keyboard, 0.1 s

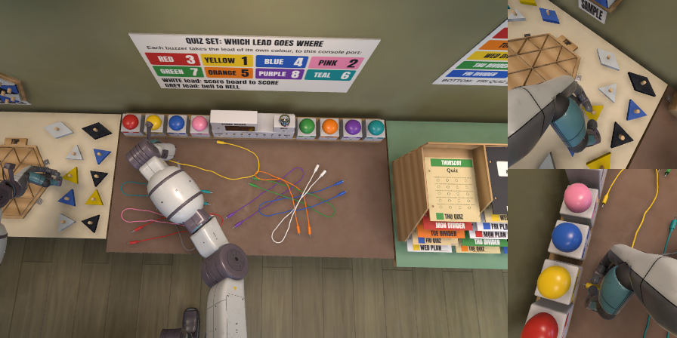R -392 1192 366, -59 68 43, 73 68 -6, 0, tips 26 43 133, 27 68 136, 9 56 79. L -730 1162 222, 66 74 8, 67 -54 -51, 9, tips 24 -37 133, 26 -79 136, 8 -54 93. Base. Camera 1236, 1 98 22, 100 -1 0

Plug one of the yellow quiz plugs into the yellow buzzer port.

R> w2
